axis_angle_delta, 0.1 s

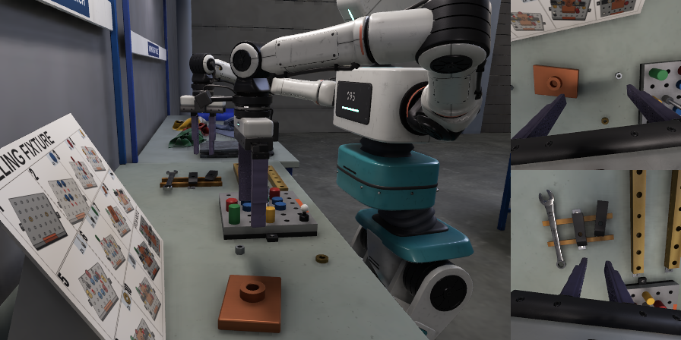R 504 -261 128, 0 0 -100, -95 31 0, 37. L 451 271 129, 0 0 -100, 0 -100 0, 128. Base. Camera 576 950 372, -18 -95 -25, -98 19 2

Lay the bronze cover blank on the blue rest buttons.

right position: -0.4 -1.3 0.8; rotation: 0.00 0.00 1.00 0.5; gripper: 4.4
left position: 0.2 1.0 0.9; rotation: 0.00 0.00 1.00 1.0; gripper: 8.8
base: 0.0 0.0 0.0
